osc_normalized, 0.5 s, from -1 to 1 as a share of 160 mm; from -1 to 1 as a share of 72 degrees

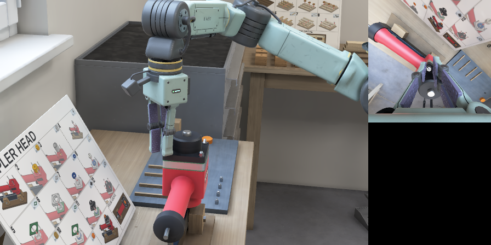R 754 180 200, 0 0 -100, 42 -91 0, 15. Base. Camera 842 1219 628, -11 -93 -34, -99 11 3

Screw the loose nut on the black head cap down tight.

[-0.034, 0.024, 0.003, 0.002, 0.003, 0.748, 0.76, 0.000, 0.000, 0.000]
